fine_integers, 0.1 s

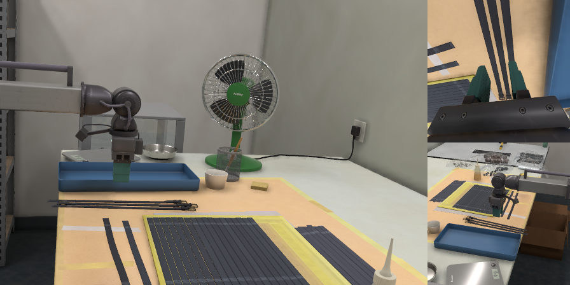R 846 8 831, 0 0 -100, 8 100 0, 33. Camera 709 -1114 1171, 31 93 -21, 95 -29 10
84642,811,83135,-1242,-31375,-23,3274

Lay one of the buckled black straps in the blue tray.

84641,811,80361,-1243,-31374,-24,3274
